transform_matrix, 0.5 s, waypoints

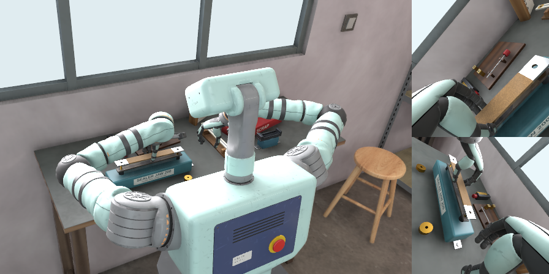R 483 -198 972, 0 0 -100, 81 59 -1, 39, tips 13 14 105, 18 65 105, 4 65 105. L 528 4 945, 0 1 -100, -100 -2 0, 24, tips 13 -21 104, 18 -57 106, 3 -57 105. Base. Camera -503 450 1787, 70 -45 -56, -49 -87 9
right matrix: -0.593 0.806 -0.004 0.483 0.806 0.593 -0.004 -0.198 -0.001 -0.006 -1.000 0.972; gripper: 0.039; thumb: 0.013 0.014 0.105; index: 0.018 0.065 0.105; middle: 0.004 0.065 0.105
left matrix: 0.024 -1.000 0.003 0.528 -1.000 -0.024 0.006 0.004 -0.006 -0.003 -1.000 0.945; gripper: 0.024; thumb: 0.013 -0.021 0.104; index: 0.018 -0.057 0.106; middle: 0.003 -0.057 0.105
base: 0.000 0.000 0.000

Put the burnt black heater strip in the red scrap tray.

right matrix: -0.488 0.873 -0.001 0.493 0.873 0.488 0.000 -0.165 0.000 -0.001 -1.000 0.971; gripper: 0.032; thumb: 0.013 0.018 0.105; index: 0.017 0.061 0.105; middle: 0.004 0.062 0.105
left matrix: 0.019 -1.000 0.001 0.519 -1.000 -0.019 0.006 0.038 -0.006 -0.001 -1.000 0.976; gripper: 0.009; thumb: 0.015 -0.032 0.101; index: 0.017 -0.051 0.105; middle: 0.003 -0.053 0.104
